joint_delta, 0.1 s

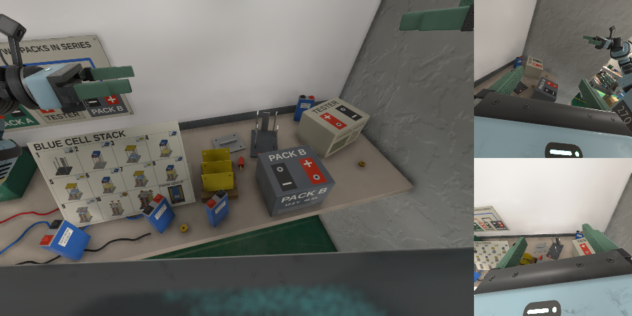R joints 27 107 9 133 78 -34 -139, 428 -308 557, 90 33 -29, 37 -93 7, 110. L joints 44 46 -10 113 -66 58 -22, 455 192 455, 32 -94 -7, -92 -33 23, 110. Torso joints 512. Base. Camera 97 -3 634, 66 -2 -75, -4 -100 0

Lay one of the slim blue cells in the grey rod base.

R499500501500499500501500 L500500500500500500499500 B500500504
